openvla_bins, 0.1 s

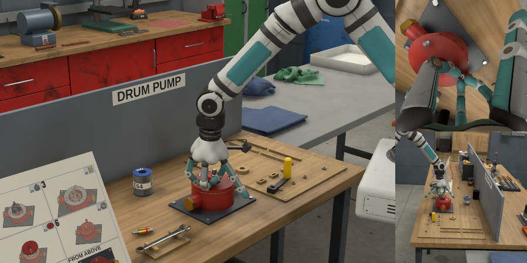R 30 149 1579, -2 91 42, -78 25 -57, 13, tips 0 -15 133, 110 -36 132, 9 11 132, -8 11 132, -108 -35 133. Base. Camera 1613, -1 -94 -35

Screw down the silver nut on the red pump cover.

128 128 128 128 129 128 14 128 130 128 128 128 128 126 126 128 129 126 128 127 127 127 128 128 128
